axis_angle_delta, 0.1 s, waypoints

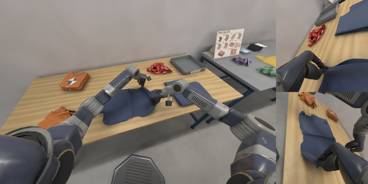R 491 -41 884, 0 0 -100, 28 96 0, 0, tips 14 37 126, 21 50 126, 5 52 126, -12 43 120, -28 49 109. L 662 58 889, 0 0 -100, -93 36 0, 0, tips 12 -44 123, 21 -48 125, 8 -51 126, -13 -47 122, -27 -49 109. Base. Head 9 49. Camera 112 11 1430, 65 10 -75, 15 -99 0

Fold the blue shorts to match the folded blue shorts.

right position: -0.4 0.6 0.6; rotation: 0.07 -0.29 -0.95 0.6; thumb: 0.7 4.6 -2.7; index: -0.3 -2.3 -1.2; middle: 0.0 -1.2 -0.7; ring: 0.0 -0.1 -0.1; little: 0.0 0.1 0.0
left position: 0.0 0.0 -0.1; rotation: 0.68 -0.73 0.09 0.3; thumb: 0.9 -3.6 -2.2; index: -0.3 2.2 -1.1; middle: -0.3 1.3 -0.7; ring: 0.0 0.0 0.0; little: -0.1 0.1 0.0
base: 0.0 0.0 0.0
head: -0.7 -0.7
